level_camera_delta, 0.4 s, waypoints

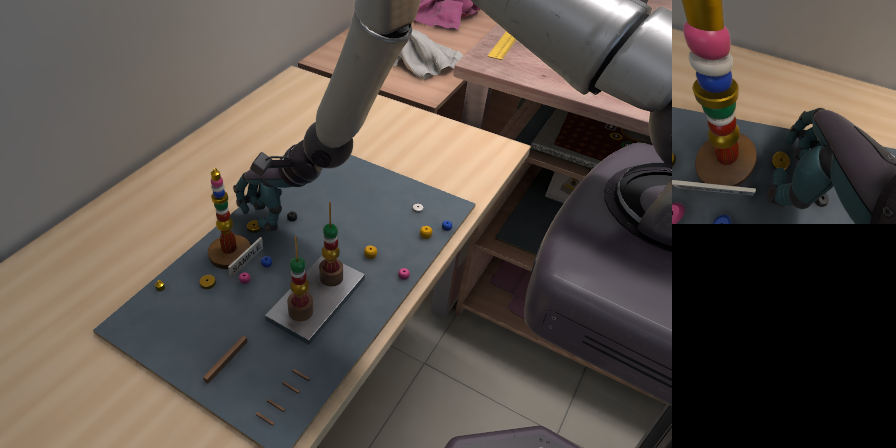R -153 724 780, -26 94 -23, -66 0 75, 21, tips 17 21 107, 17 72 108, 6 44 74, -10 41 66, -22 39 60. Base. Camera 1512, 0 68 73, 100 1 0

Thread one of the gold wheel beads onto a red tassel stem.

R499510501500500500499t500500500i500500500m500500499r500500499l500500500 B500500500
